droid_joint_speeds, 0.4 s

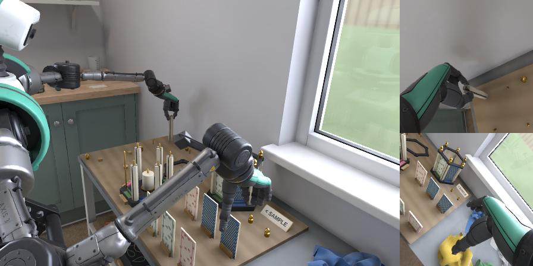R joints 14 65 20 102 84 -85 -20, 469 -438 237, 0 2 -100, 89 46 1, 96, tips 15 -12 123, 21 106 124, 4 106 125, -13 107 122, -28 104 102. L joints 90 48 -86 57 69 -52 30, 696 412 135, 0 0 -100, -97 -25 0, 6, tips 15 -33 124, 16 -63 125, 7 -44 64, -9 -41 57, -20 -38 56. Torso joints 232. Base. Camera 119 -873 637, 46 80 -38, 87 -48 4

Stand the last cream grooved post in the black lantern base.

[0.00, 0.00, 0.00, 0.00, 0.00, 0.00, 0.00, 0.00, 0.000, 0.000, 0.000, 0.000, 0.000, 0.000, 0.000, 0.000, 0.000, 0.000, 0.000, 0.000, 0.000, 0.000, 0.000, 0.07, 0.04, 0.03, 0.07, 0.00, -0.10, 0.00, 1.00, 0.000, 0.000, 0.000, 0.000, 0.000, 0.000, 0.000, 0.000, 0.000, 0.000, 0.000, 0.000, 0.000, 0.000, 0.000, 0.000, 0.000, 0.000, 0.000]
